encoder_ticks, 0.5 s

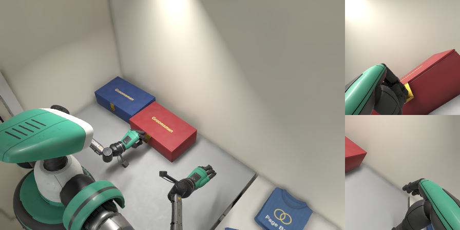R joints 34 99 -44 136 19 -40 82, 478 -310 146, 37 1 -93, 93 0 37, 96, tips 15 -12 123, 21 104 125, 4 106 125, -12 107 122, -28 105 102. L joints 62 47 -98 125 -39 -79 102, 495 71 89, 75 -6 -66, -66 5 -75, 0, tips 21 -44 80, 18 -48 125, 6 -43 74, -10 -40 66, -22 -39 60. Torso joints 226. Base. Camera -43 -644 1205, 50 47 -73, 68 -73 -1
2435,3177,1545,3599,2270,1595,2980,96,15,-12,123,21,104,125,4,106,125,-12,107,122,-28,105,102,2749,2583,937,3466,1605,1148,3205,0,21,-44,80,18,-48,125,6,-43,74,-10,-40,66,-22,-39,60,226,0,0,2048

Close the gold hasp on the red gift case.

2435,3176,1545,3599,2270,1596,2980,96,15,-13,123,21,105,124,4,107,125,-12,107,122,-28,105,102,2739,2558,945,3433,1605,1134,3209,0,21,-44,80,17,-49,124,6,-43,74,-10,-40,66,-22,-39,60,226,0,0,2048
